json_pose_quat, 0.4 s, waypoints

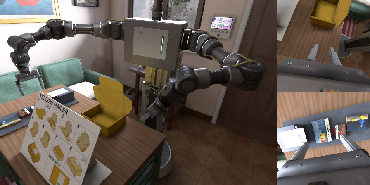R 523 -586 147, 3 20 -98, 98 -18 -1, 106. L 469 150 158, -9 -57 -82, -99 15 0, 36. Base. Camera 1093 375 629, -82 -35 -46, -41 91 4
{"right": {"position": [0.523, -0.586, 0.147], "rotation": [0.069, -0.766, -0.635, -0.076], "gripper": 0.106}, "left": {"position": [0.469, 0.150, 0.158], "rotation": [0.231, 0.622, -0.722, 0.197], "gripper": 0.036}, "base": [0.000, 0.000, 0.000]}

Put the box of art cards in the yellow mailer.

{"right": {"position": [0.496, -0.608, 0.148], "rotation": [0.069, -0.778, -0.619, -0.075]}, "left": {"position": [0.475, 0.131, 0.158], "rotation": [0.233, 0.608, -0.734, 0.192]}, "base": [0.000, 0.000, 0.026]}
